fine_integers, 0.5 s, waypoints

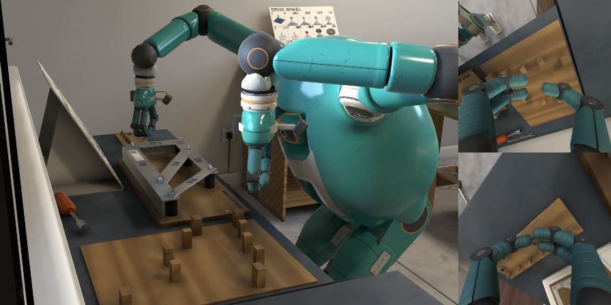R 435 -361 32, 0 0 -100, 65 76 0, 4, tips 0 -13 129, 12 5 129, -12 12 131. L 430 402 137, 0 -1 -100, 51 86 -1, 19, tips 0 19 129, 12 -18 131, -12 -17 130. Base. Camera 830 1262 504, -36 -88 -30, -93 37 1
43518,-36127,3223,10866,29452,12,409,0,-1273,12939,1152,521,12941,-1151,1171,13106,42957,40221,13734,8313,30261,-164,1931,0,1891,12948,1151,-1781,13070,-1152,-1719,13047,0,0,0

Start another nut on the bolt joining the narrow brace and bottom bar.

42299,-27815,7988,-2949,31280,21,0,0,-1008,12797,1152,452,12941,-1151,683,12896,42962,40244,13696,8316,30263,-168,1925,0,1919,12932,1152,-1750,13075,-1152,-1791,13062,4,8,0
